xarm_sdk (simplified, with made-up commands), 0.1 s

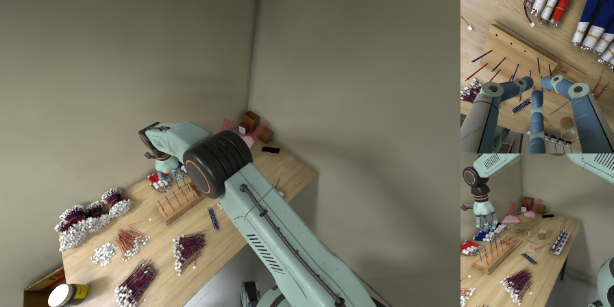R 472 441 160, -1 -1 -100, 62 -79 0, 13, tips 0 -15 146, 12 7 147, -12 7 147. Base. Camera 50 207 796, 65 -3 -76, -5 -100 0
arm.set_servo_cartesian([471.8, 441.0, 159.9, 179.9, 0.8, 38.1])
arm.set_gripper_position(78)
arm.move_thumb(0.0, -15.1, 146.3)
arm.move_index(12.3, 7.0, 146.5)
arm.move_middle(-12.4, 7.1, 146.7)
base.move(0.0, 0.0, 0.0)

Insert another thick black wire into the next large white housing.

arm.set_servo_cartesian([472.3, 441.1, 160.3, 180.0, 0.3, 37.9])
arm.move_index(12.6, 7.2, 147.0)
arm.move_middle(-12.0, 6.9, 146.4)
base.move(-0.3, 0.0, 0.0)
